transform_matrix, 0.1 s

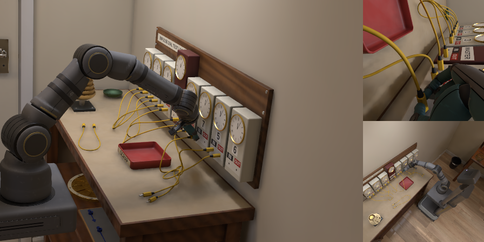R 619 159 104, 57 -1 -82, 1 100 0, 1, tips 15 30 90, 15 50 91, 5 38 52. Base. Camera -147 -1386 760, 39 86 -33, 92 -39 9
matrix: -0.823 0.014 0.568 0.619 0.010 1.000 -0.009 0.159 -0.569 -0.002 -0.823 0.104; gripper: 0.001; thumb: 0.015 0.030 0.090; index: 0.015 0.050 0.091; middle: 0.005 0.038 0.052
base: 0.000 0.000 0.000

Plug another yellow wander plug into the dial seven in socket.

matrix: -0.823 0.016 0.567 0.625 0.012 1.000 -0.010 0.156 -0.568 -0.001 -0.823 0.104; gripper: 0.000; thumb: 0.017 0.050 0.076; index: 0.019 0.032 0.078; middle: 0.005 0.038 0.053
